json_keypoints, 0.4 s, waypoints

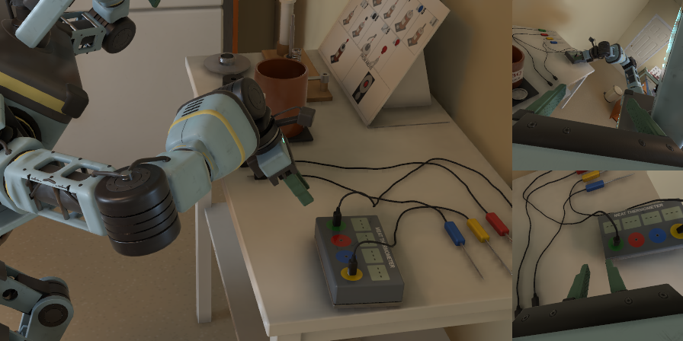R 566 -309 90, 55 -8 -83, -15 -99 0, 30. L 342 116 309, 21 -93 -31, -87 -32 38, 110. Camera 140 -1437 864, 25 82 -52, 96 -27 3
{"right": {"points": [499.7, -298.7, 189.0, 569.9, -284.2, 89.6, 562.6, -333.4, 89.7]}, "left": {"points": [317.0, 226.9, 346.3, 285.4, 94.8, 333.4, 398.2, 136.5, 284.1]}}

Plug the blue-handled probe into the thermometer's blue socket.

{"right": {"points": [541.1, -229.8, 200.7, 562.0, -208.5, 81.9, 555.6, -257.9, 82.3]}, "left": {"points": [316.8, 227.0, 346.6, 285.2, 94.9, 333.8, 398.0, 136.6, 284.5]}}
